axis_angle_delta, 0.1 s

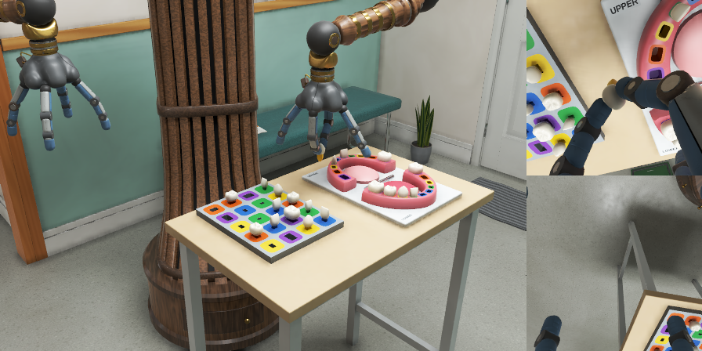R 556 -377 231, 0 0 -100, 0 100 0, 195, tips 0 -110 179, 109 0 179, 0 109 179, -109 0 179. L 558 274 133, 1 0 -100, -83 56 -1, 13, tips 0 16 178, 116 0 177, 0 -17 178, -125 0 173. Base. Camera 1859 -44 689, -89 11 -43, 13 99 -2

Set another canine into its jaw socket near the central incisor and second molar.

right position: 0.0 0.0 0.0; rotation: -0.97 -0.24 0.01 0.1
left position: -3.2 4.2 -0.1; rotation: 0.04 0.13 0.99 4.0; gripper: 0.1; thumb: 0.0 -0.9 -0.5; index: 0.1 0.0 -0.1; middle: 0.0 1.3 -0.7; ring: -0.1 0.0 -0.1
base: 0.0 0.0 0.0
